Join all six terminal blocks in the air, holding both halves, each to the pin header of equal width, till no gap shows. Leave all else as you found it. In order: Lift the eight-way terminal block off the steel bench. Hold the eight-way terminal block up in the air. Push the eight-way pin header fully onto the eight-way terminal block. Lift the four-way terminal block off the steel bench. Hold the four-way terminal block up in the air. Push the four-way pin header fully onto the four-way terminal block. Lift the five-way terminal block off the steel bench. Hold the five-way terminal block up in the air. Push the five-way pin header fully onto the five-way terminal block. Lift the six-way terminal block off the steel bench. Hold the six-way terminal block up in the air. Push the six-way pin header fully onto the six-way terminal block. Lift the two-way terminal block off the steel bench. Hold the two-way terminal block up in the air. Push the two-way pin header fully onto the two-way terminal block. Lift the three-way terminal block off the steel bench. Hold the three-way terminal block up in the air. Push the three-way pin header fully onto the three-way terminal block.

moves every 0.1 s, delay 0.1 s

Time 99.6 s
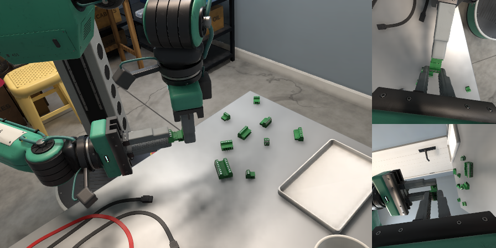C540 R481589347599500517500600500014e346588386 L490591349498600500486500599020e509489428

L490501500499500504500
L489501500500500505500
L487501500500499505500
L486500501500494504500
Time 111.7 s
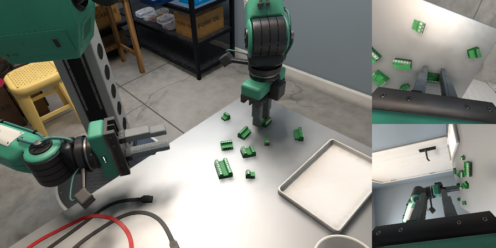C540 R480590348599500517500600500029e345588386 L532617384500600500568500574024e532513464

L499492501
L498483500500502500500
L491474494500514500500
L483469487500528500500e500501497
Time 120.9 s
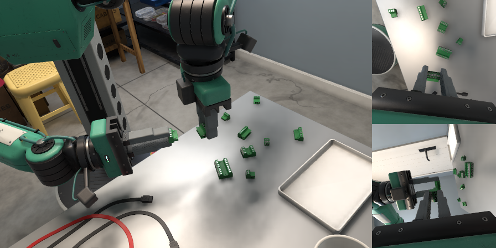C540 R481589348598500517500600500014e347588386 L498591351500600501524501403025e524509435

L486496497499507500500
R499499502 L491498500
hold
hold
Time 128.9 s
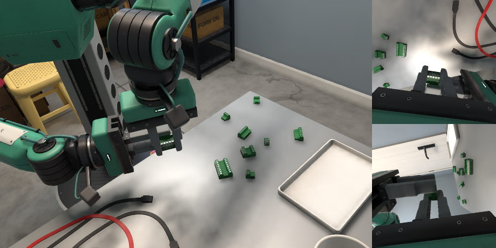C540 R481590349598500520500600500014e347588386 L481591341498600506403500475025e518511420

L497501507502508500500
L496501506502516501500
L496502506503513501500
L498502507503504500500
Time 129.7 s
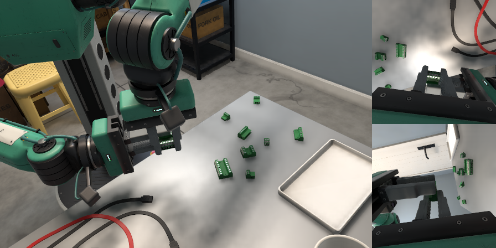C540 R481590349598500520500600501014e347587386 L481591342498600507402500478025e518511420

L498501506502500500500
L498501505502502500500
L498500502501503500500
L498500498500502500500
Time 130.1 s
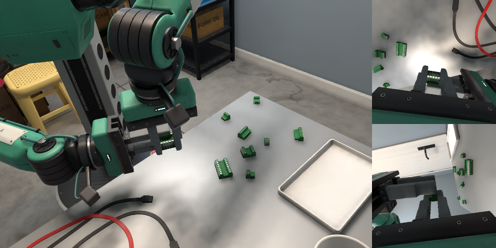C540 R481589349598500519500600501014e347588386 L481591341498600506402500479025e518511420

L499499495498502499500
L499497494497501499500
L500497497
L500498501
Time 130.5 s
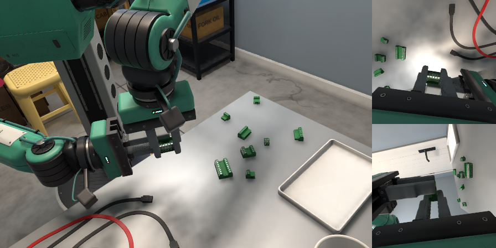C540 R481589347599500517500600500014e347587386 L480590339499600504402500481025e517511419

hold
hold
hold
R499498503500499500515
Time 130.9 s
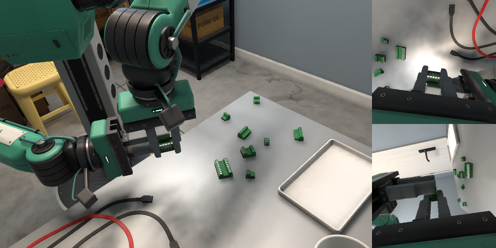C540 R481589347599500517500600500014e347588386 L481590339499600504402500481025e517511420

R499498503
hold
hold
L503498500
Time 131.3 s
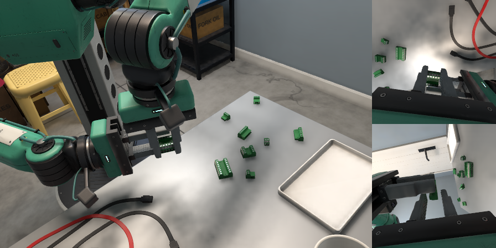C540 R481589348598500518500600500029e347587386 L481590339499600504402500481025e517511420

L510499499
L522503502
L534509508
L539515519499500500500
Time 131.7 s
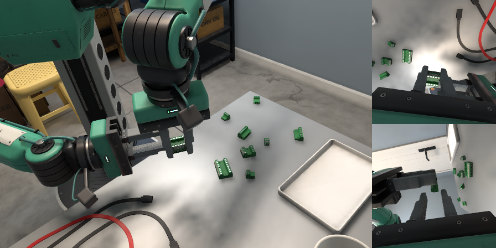C540 R481589348598500518500600500029e347587386 L490593340499600504402500481025e521514424

L536522532498500499500
L530527538498500499500
L524530537
L517531529499500500500
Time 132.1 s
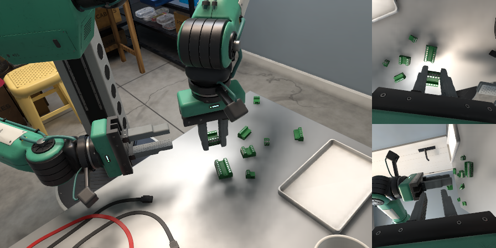C540 R481589348598500518500600500029e347587386 L504605355500600501402500481025e532526441

L510530518
L505525509
L501516504
L499507501
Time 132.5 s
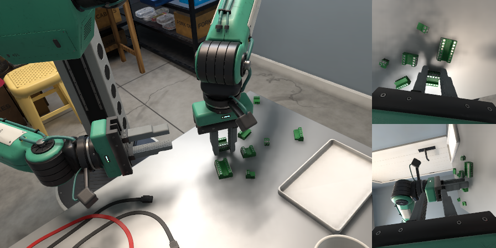C540 R481589347598500518500600500029e347587386 L507616360500600500402500481025e534531444

L499502502
hold
hold
hold
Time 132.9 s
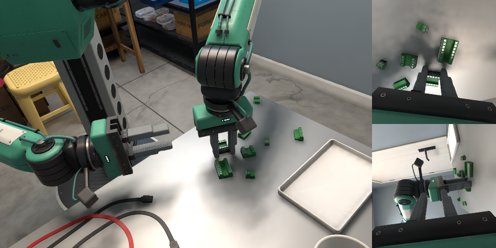C540 R481589348598500518500600500029e347587386 L507617360500600500402500481025e534531444

L499499501500500499516
hold
hold
hold
L500494501
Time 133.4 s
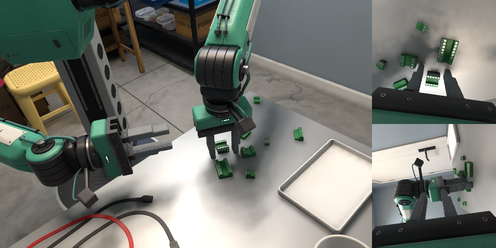C540 R481589348598500518500600500029e347587386 L507617360500600500402500481041e533531444

L500485501500499501500
L510479503500491501500
L527475506500477500500
L541479509500465499500
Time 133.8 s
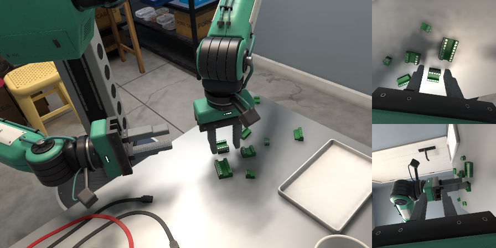C540 R481589348598500518500600500029e347587386 L511611361499600500404499470041e535533450

L549487510500458499500
L551495511500455499500
L551498511501455499500
L545500510501461499500
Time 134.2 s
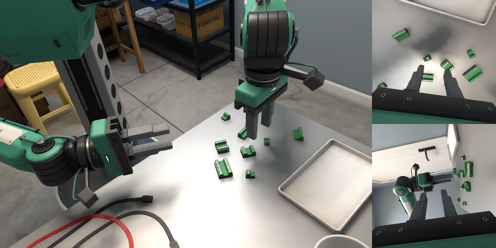C540 R481589348598500518500600500029e347587386 L533606366499600500441499419041e537544459

L537502509500468499500
L526504507500477499500
L513506504500487499500
L505506502
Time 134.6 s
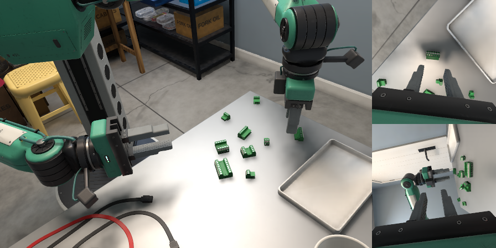C540 R481589348598500518500600500029e347587386 L547608369499600500481500402041e537548462

L501502502500499499500
hold
hold
L499498501500500500504
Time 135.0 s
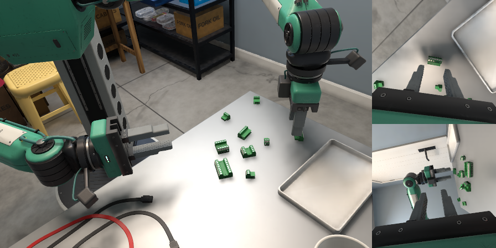C540 R481589348598500518500600500029e347587386 L548609369500600500483500401041e538549462

hold
hold
hold
L499501502
L498506503500501500500
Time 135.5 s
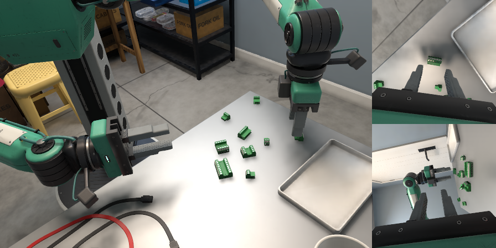C540 R481589348598500518500600500029e347587386 L548610369500600500483500401045e538548462

L498510503
L498513503500501499500
L498512502
L499508502
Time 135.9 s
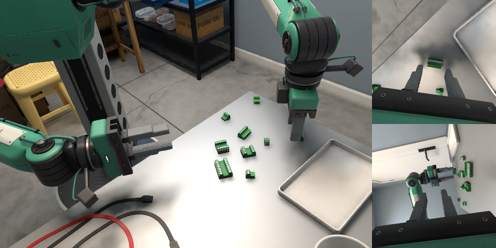C540 R481589348598500518500600500029e347587386 L547615369500600500482500402045e537548461

L499503502
hold
hold
hold
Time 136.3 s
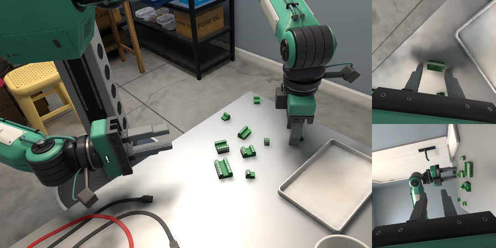C540 R481589348598500518500600500029e347587386 L547617369500600500482500402045e537548461

L499498501500500500460
L499498501500500500460
L499498502500500500463
hold
L499494502
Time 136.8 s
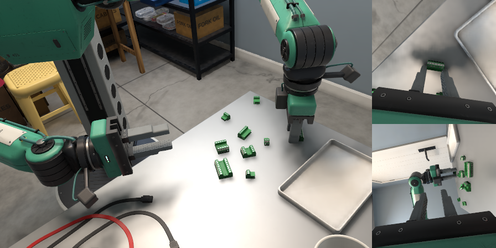C540 R481589348598500518500600500029e347587386 L547617369500600500482500402029e537548461

L498485501500498500500
L493478499500488500500
L485473497500473499500
L479474494500461499500
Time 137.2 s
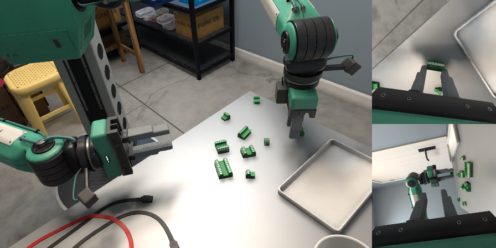C540 R481589348598500518500600500029e347587386 L546610369500600500496500400029e537547461

L476480493500456500500
L475486493500454500500e499484489
L475488494500453500500
L475490494500452500500
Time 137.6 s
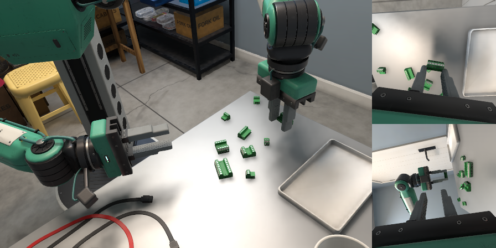C540 R481589348598500518500600500029e347587386 L535602365501600501560500420029e537541457

L475489493499452500500
L474490492499452500500
L475491493500453500500
L475491493500453500500
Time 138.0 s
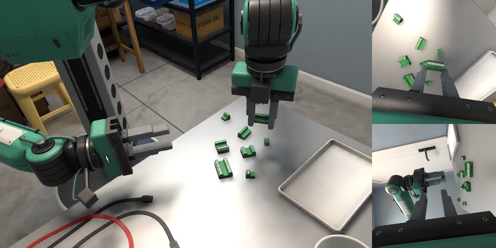C540 R481589348598500518500600500029e347587386 L524598360500600500598500481029e535533452

L474491493500453500500e494484484
L474491493499452500500
L474492493499452500500
L474491493500453500500
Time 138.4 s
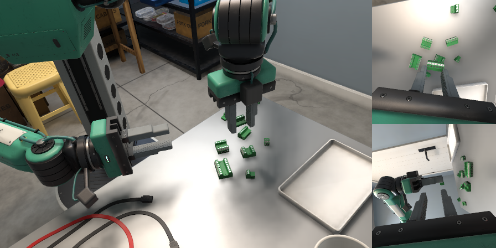C540 R481589348598500518500600500029e347587386 L514595356500600500586500552029e533526446

L474491492500453501500
L473492492499453500500
L473492493500455500500e489483483
L472493494500460500500e489486483
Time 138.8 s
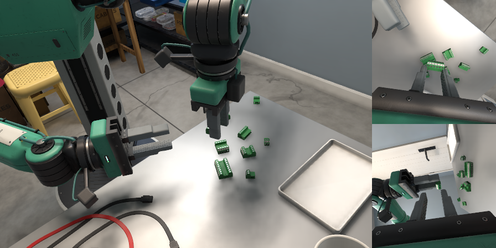C540 R481589348598500518500600500029e347587386 L501592352500600500523500597029e529517438

L473494494500467500500
L477495496500477500500
L483497498499489500500
L489498500499496500500
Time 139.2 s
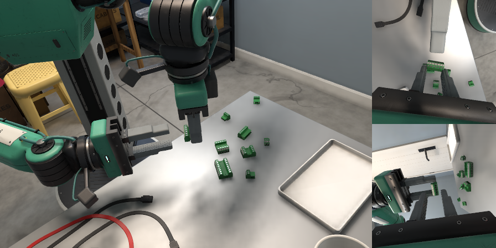C540 R481589348598500518500600500029e347587386 L492590349500600500488500599029e525512433

hold
hold
L499499501
hold
R501499501
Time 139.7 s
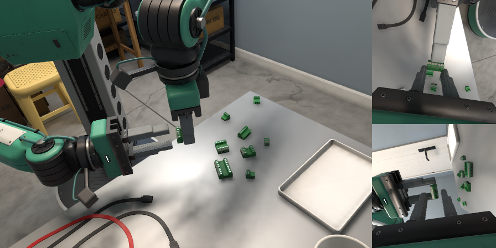C540 R481589348598500518500600500029e347587386 L490590349500600500486500599029e524512432

R506499502
R509498503
R507499502
R504499502
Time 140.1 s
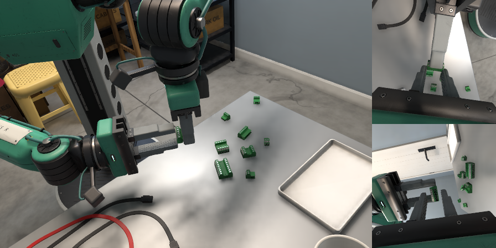C540 R485589348598500518500600500029e351586387 L490590349500600500486500599029e524512432

hold
R499498501
hold
hold
R499499501499500500471
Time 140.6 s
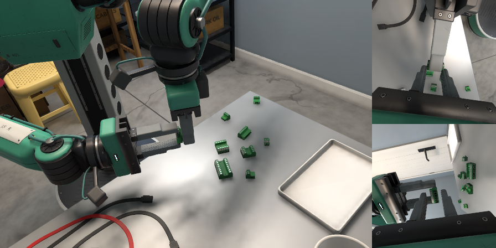C540 R485589348598500518500600500029e351586387 L490590349500600500486500599029e524511432

hold
hold
hold
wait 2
L499499501500500500516
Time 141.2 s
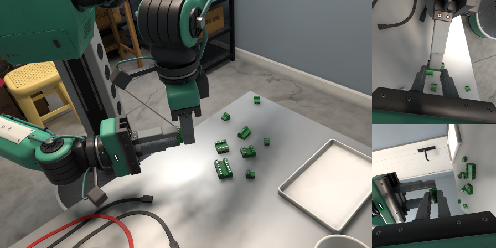C540 R485590348598500518500600500014e352586387 L490590349500600499486500599029e524512433

hold
hold
hold
R496498501 L504499503500501500500
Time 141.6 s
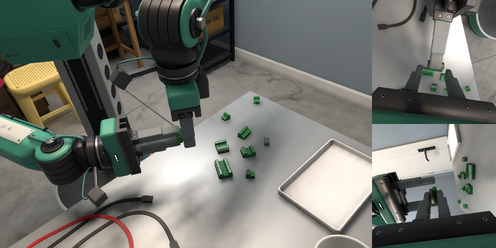C540 R485590348598500518500600500014e352586387 L490590349500600499486500599045e524512433

R491499501 L513500505500503500500
R489499501500501500500 L524505514500512500500
R490499501 L535514529500525500500
R493499502 L541521539500534500500
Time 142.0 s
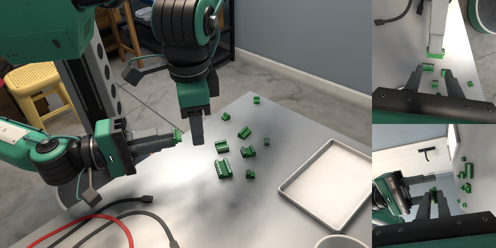C540 R482589348599500517500600500014e347587386 L498592353500600500500500600045e531520442

L542524543500539500500
L536524539500538499500
L528523533501532499500
R498498500500500499500 L518518524501522499500e501549525
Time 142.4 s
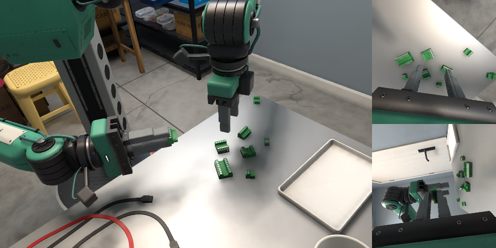C540 R481590348599501517500600500014e346588386 L515603371499600499553501585045e537552463

L509514513501511499500e499522512
L504508506501504499500e499507502
R499499501 L501502502e500499499
Le501495500
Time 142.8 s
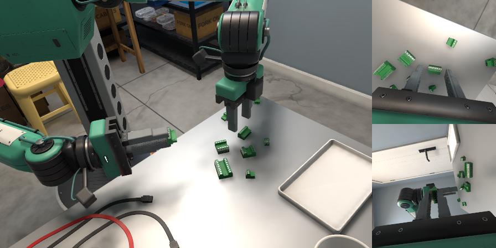C540 R481590348599500517500600500014e346588386 L519609375500600500566500575045e537559467

hold
hold
hold
L499504502
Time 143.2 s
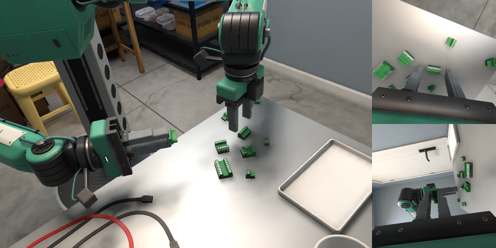C540 R481590348599500517500600500014e346588386 L519609376500600500566500575045e537559467

L500509502
L500512502
R499498502 L500513501
L499511501
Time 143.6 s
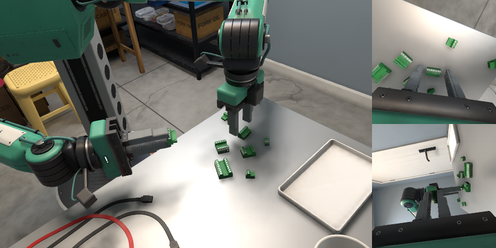C540 R481590347599500517500600500014e346588386 L519614376500600500566500575045e537559467

L499506502
R499499501
hold
hold
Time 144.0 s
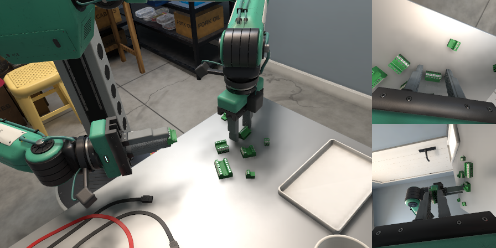C540 R481590348599500517500600500014e346588386 L519617376500600500566500575045e537559467

hold
L499499501500500500460
L499499501500500500460
L499498501499500499462
hold
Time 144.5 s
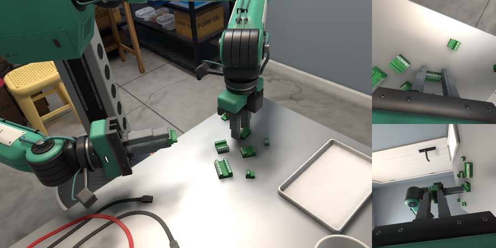C540 R481590348599500517500600500014e346588386 L519617376500600500566500575030e537559467

L499494502500501500500
L499486501
L496477497500510500500
L492470492500525500500
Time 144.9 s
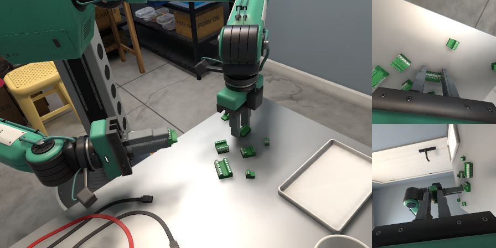C540 R481590348599500517500600500014e346588386 L519613376500600500568500573030e537558467

L488470487500536501500
L486476484500543501500
L486482484500546500500e496451476
L485485484500546500500e494459477
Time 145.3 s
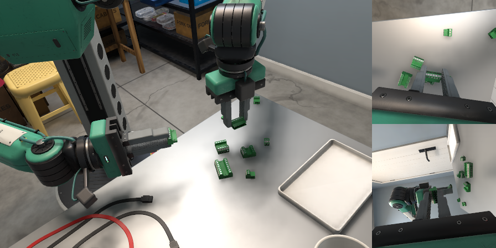C540 R481590348599500517500600500014e346588386 L513601368500600500599500515030e537539458

L485486484500546501500
L485487484500546501500
L484487483499546500500
L484488484499547500500
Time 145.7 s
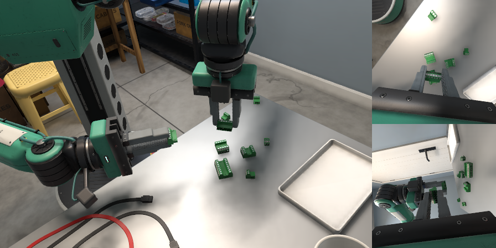C540 R481590348599500517500600500014e346588386 L508596361500600501589500455030e533525448

L483488484500546501500
L482489484500544501500
L481490485499539500500
L480492489499532500500
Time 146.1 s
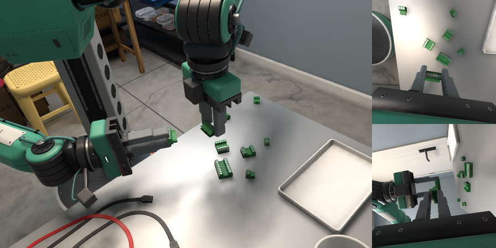C540 R481590348599500517500600500014e346588386 L500592353500600501539501408030e529517438

L481494493500521500500
L484497496500510500500
L489498499
hold
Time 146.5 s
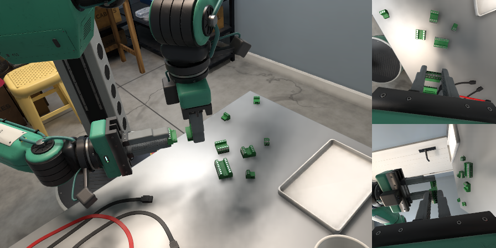C540 R481590347599500517500600500014e346588386 L493590349501600500513500401030e526514434

hold
hold
hold
L496499501499500501500
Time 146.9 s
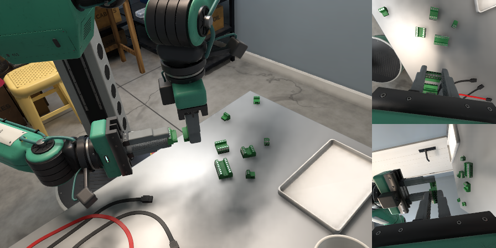C540 R481590348599500517500600500014e346588386 L493590349500600500514500401030e526514434

L492500500499500503500
L492500501
L494499501
L495498501
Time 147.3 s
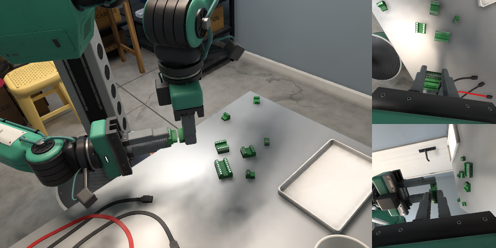C540 R481590348599500517500600500014e346588386 L490590349498600499514500401030e526514433

L495499501e499503496
L493500500499500501500
L491501500499500503500
L490500500500501504500
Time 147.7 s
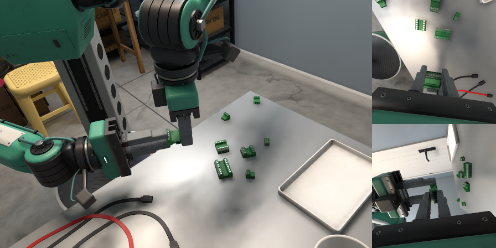C540 R480590347599500517500600500014e345588386 L488591349497600499514499401030e526515433

L489500500500501505500
L490500500
hold
L497498502
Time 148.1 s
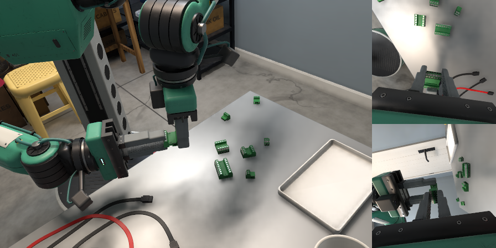C540 R479590347599500517500600500014e345588385 L487591348494600499513500401030e526516432

L502497504500500500500
L505497504500500498500
L505497503500500497500
L503497502
